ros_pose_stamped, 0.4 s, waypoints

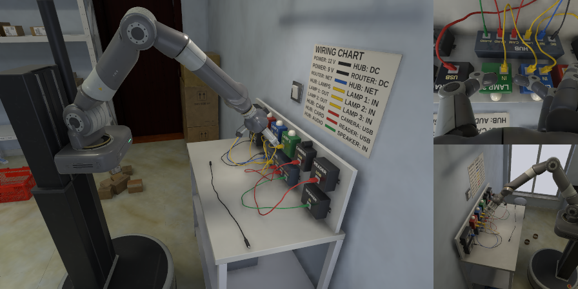R 790 78 214, 63 16 -76, -20 98 4, 31, tips 0 -28 158, 30 123 159, 0 26 160, -30 125 157. Camera 507 -860 671, 4 89 -45, 100 -4 -1
pose: {position: {x: 0.7902, y: 0.0781, z: 0.2135}, orientation: {x: -0.088, y: 0.935, z: 0.053, w: 0.339}}
gripper: {position: 0.0306}
thumb: {thumb_x: 0.0000, thumb_y: -0.0279, thumb_z: 0.1582}
index: {index_x: 0.0303, index_y: 0.1229, index_z: 0.1587}
middle: {middle_x: 0.0000, middle_y: 0.0259, middle_z: 0.1601}
ring: {ring_x: -0.0303, ring_y: 0.1250, ring_z: 0.1566}

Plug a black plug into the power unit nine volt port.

pose: {position: {x: 0.7816, y: 0.0773, z: 0.2265}, orientation: {x: -0.098, y: 0.954, z: 0.066, w: 0.275}}
gripper: {position: 0.0302}
thumb: {thumb_x: 0.0000, thumb_y: -0.0283, thumb_z: 0.1581}
index: {index_x: 0.0303, index_y: 0.1248, index_z: 0.1569}
middle: {middle_x: 0.0000, middle_y: 0.0264, middle_z: 0.1602}
ring: {ring_x: -0.0303, ring_y: 0.1249, ring_z: 0.1567}
